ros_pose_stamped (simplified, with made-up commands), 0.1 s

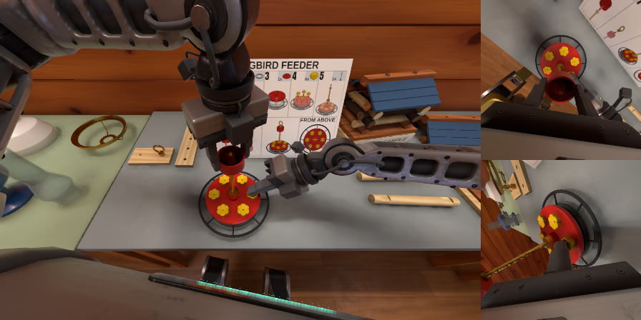R 311 13 73, -13 75 -65, 13 -64 -76, 0. L 301 63 208, 0 0 -100, 64 -77 0, 53. Base. Head 10 52. Camera 113 12 444, 61 10 -78, 17 -99 0
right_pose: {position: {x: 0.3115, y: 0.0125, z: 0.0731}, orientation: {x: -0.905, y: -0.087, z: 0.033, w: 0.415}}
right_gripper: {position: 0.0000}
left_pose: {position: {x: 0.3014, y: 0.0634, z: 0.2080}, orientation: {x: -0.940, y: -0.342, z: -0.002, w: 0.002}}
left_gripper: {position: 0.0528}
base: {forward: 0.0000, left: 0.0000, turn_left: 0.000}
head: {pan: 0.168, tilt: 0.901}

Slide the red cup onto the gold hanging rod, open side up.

right_pose: {position: {x: 0.3108, y: 0.0113, z: 0.0654}, orientation: {x: -0.909, y: -0.087, z: 0.036, w: 0.407}}
left_pose: {position: {x: 0.3025, y: 0.0625, z: 0.2059}, orientation: {x: -0.940, y: -0.342, z: -0.002, w: 0.002}}
left_gripper: {position: 0.0658}
head: {pan: 0.167, tilt: 0.899}
